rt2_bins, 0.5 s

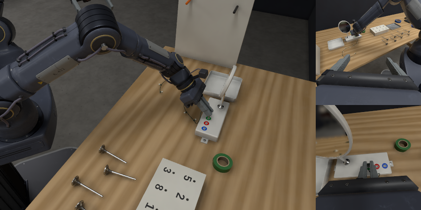R 685 -343 65, 46 -55 -70, -76 -65 0, 8. L 427 108 309, 17 -84 -52, -99 -16 -6, 110. Camera 238 -822 685, 32 65 -69, 90 -43 2

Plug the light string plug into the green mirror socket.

0 128 129 119 127 127 129 255 128 128 128 128 128 128 0
